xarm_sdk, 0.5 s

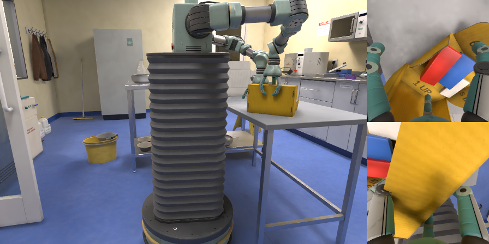R 457 -6 919, -5 -5 -100, -64 -77 7, 46, tips 0 -37 147, 23 16 147, -23 16 147. L 469 161 867, 0 0 -100, 75 66 0, 142, tips 0 95 138, 82 -47 139, -82 -47 139. Base. Camera -108 -1169 1071, 7 97 -25, 100 -8 -1
right.set_servo_cartesian([457.0, -5.5, 918.7, 176.0, 0.7, -39.6])
right.set_gripper_position(276)
right.move_thumb(0.0, -36.6, 146.7)
right.move_index(23.0, 16.2, 147.1)
right.move_middle(-23.3, 16.4, 146.7)
left.set_servo_cartesian([468.9, 160.5, 866.6, -179.8, -0.1, 131.6])
left.set_gripper_position(850)
left.move_thumb(0.0, 95.2, 138.5)
left.move_index(81.7, -47.2, 139.0)
left.move_middle(-82.0, -47.5, 139.2)
base.move(0.0, 0.0, 0.0)

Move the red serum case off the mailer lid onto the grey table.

right.set_servo_cartesian([457.4, -5.5, 918.3, 176.2, 0.7, -39.6])
right.set_gripper_position(255)
right.move_thumb(0.0, -34.9, 146.7)
right.move_index(21.9, 12.8, 146.1)
right.move_middle(-23.2, 13.3, 146.3)
left.set_servo_cartesian([462.3, 152.3, 825.8, -179.9, 0.0, 131.6])
left.move_thumb(0.0, 95.7, 138.7)
left.move_index(81.9, -47.4, 138.8)
left.move_middle(-82.3, -47.7, 139.0)
